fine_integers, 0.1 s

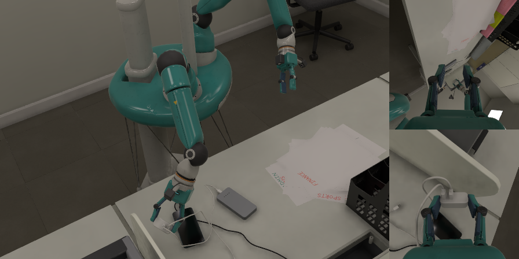R 185 -798 157, -35 -52 -78, -94 21 28, 59. L 475 -93 177, 14 -79 -59, 69 -35 64, 40. Camera 581 -1623 1276, -24 72 -65, 97 25 -8
18541,-79787,15656,16375,-18583,2297,5888,47516,-9286,17712,20257,9019,-2676,4048

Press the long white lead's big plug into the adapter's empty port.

16601,-79011,12538,16439,-18645,2284,4787,47525,-9278,17708,20246,9042,-2683,4047
